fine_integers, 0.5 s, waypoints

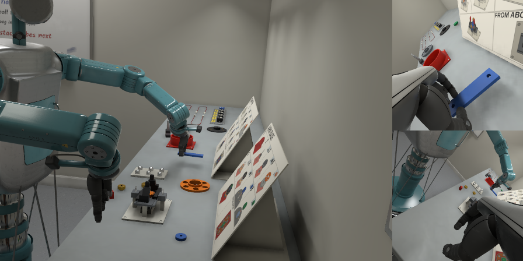R 472 -396 143, 0 0 -100, -18 98 0, 20, tips 15 22 124, 15 72 126, 7 43 74. L 554 366 38, 0 0 -100, 0 -100 0, 11, tips 17 -28 106, 18 -65 108, 6 -44 69. Base. Camera 733 -1152 533, -8 97 -24, 99 10 7
47181,-39556,14349,2770,-31282,-53,2029,1480,2222,12438,1484,7179,12567,657,4324,7375,55444,36604,3829,31402,-1,-2,1133,1735,-2787,10628,1777,-6474,10768,635,-4366,6912,0,0,0

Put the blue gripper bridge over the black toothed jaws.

47176,-39564,14341,2770,-31283,-47,2013,1466,2236,12437,1468,7156,12566,654,4386,7335,55313,30014,12907,30054,-8984,-17,0,1734,-3229,10392,1891,-5757,10498,636,-4368,6438,-1,17,0
